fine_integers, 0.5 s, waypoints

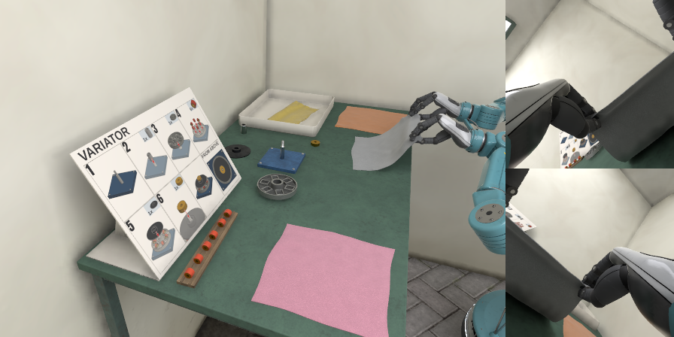R 585 -115 121, 85 14 -51, 50 9 86, 0, tips 16 32 124, 22 45 124, 5 46 125. L 553 83 123, 85 14 -50, -49 -8 -87, 0, tips 16 -34 123, 20 -46 124, 4 -44 124. Base. Camera 489 1132 565, 43 -75 -50, -87 -50 0
58466,-11493,12116,14707,17398,9913,0,1557,3228,12352,2155,4479,12366,457,4621,12522,55277,8278,12286,-16860,14338,-8311,0,1582,-3396,12332,1966,-4628,12419,419,-4360,12401,0,0,0

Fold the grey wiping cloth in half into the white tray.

62227,-11889,18461,15829,18829,8515,0,1665,4454,11987,1982,3626,11978,443,4143,12184,58766,7836,18640,-18312,15408,-7131,0,1677,-4630,11949,1942,-3591,11986,445,-4110,12203,1,2,0
